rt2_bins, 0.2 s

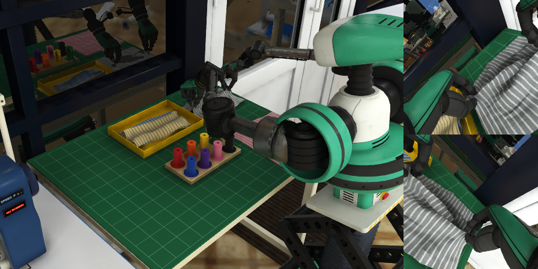R 719 -209 843, 2 0 -100, 97 25 2, 0, tips 14 41 123, 23 53 125, 6 53 124, -10 43 56, -22 42 51. L 712 -16 843, 5 0 -100, -100 8 -5, 0, tips 16 -42 123, 25 -53 125, 7 -53 124, -10 -43 56, -22 -42 51. Base. Camera -414 1041 1764, 59 -58 -57, -68 -73 4

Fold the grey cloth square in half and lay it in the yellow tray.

0 128 128 134 127 126 128 255 128 128 128 128 128 128 128 128 128 128 128 128 128 128 128 127 128 135 128 128 128 255 128 128 128 128 128 128 128 128 128 128 128 128 128 128 128 128 128 128
